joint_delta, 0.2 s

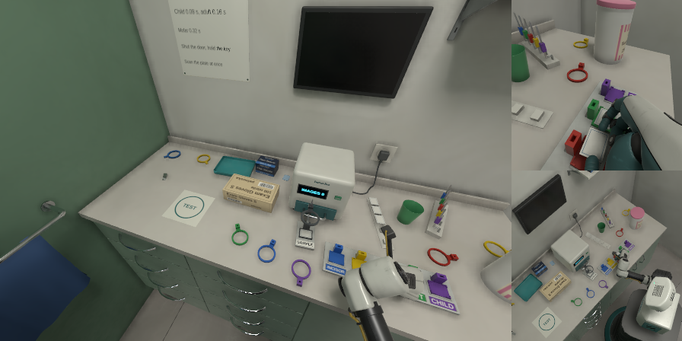R joints -13 16 116 -29 -90 118, 345 -418 47, 50 -12 -86, -26 -97 -2, 22, tips 17 21 107, 17 72 108, 6 44 66, -10 42 59, -22 41 53. Torso joints 456. Base. Camera 74 -6 669, 77 -2 -64, -3 -100 0

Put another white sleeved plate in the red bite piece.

R519462447448519534485t500503499i501497499m500500500r500500500l500500500
